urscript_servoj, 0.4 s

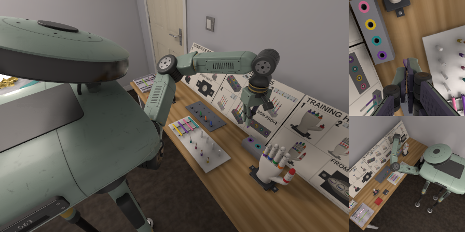R joints -42 115 70 105 60 102 43, 635 -124 227, 0 1 -100, -92 38 0, 1. Torso joints 603. Base. Camera 123 -382 723, 40 63 -67, 81 -58 -7
servoj([-0.7383, 2.0100, 1.2225, 1.8239, 1.0501, 1.7729, 0.7486])
rq_move(254)
set_torso([0.603])
set_base([0.000, 0.000, 0.0000])

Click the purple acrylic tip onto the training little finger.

servoj([-0.5009, 2.0208, 1.2347, 1.7421, 1.0568, 1.7959, 0.5881])
rq_move(255)
set_base([0.000, 0.000, 0.0001])
